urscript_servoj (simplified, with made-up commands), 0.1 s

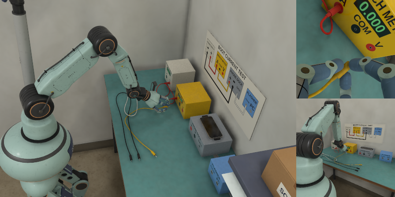R joints -17 44 111 19 -31 65, 604 156 65, 75 8 -66, 27 -94 20, 11, tips 0 -12 146, 12 7 145, -13 7 146. Torso joints 291. Base. Camera 220 -968 1119, 19 74 -65, 97 -23 2
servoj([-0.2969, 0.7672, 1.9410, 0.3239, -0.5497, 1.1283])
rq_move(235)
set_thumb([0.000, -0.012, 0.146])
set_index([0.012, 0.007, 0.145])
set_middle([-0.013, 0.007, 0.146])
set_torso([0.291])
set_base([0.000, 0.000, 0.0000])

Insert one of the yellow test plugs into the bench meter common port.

servoj([-0.3539, 0.8563, 1.8648, 0.4506, -0.6773, 0.9393])
rq_move(255)
set_thumb([0.000, -0.007, 0.144])
set_index([0.012, 0.007, 0.146])
set_middle([-0.008, 0.001, 0.143])
set_base([0.000, 0.000, -0.0002])
